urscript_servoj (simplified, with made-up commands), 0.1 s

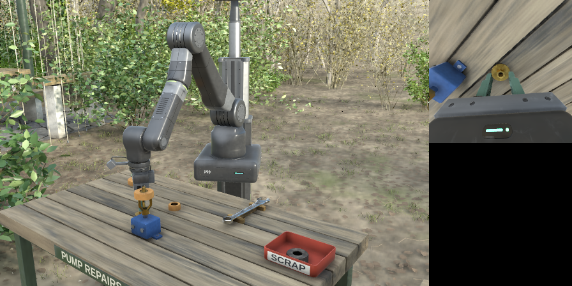R joints 18 53 86 0 41 -131, 530 -223 36, 0 0 -100, -92 -40 0, 36. Torso joints 481. Base. Camera 1723 226 570, -95 -16 -25, -17 99 -1
servoj([0.3162, 0.9187, 1.4955, -0.0059, 0.7237, -2.2887])
rq_move(171)
set_torso([0.481])
set_base([0.000, 0.000, 0.0000])

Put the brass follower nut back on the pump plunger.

servoj([0.3207, 0.9358, 1.4890, 0.0067, 0.7183, -2.2939])
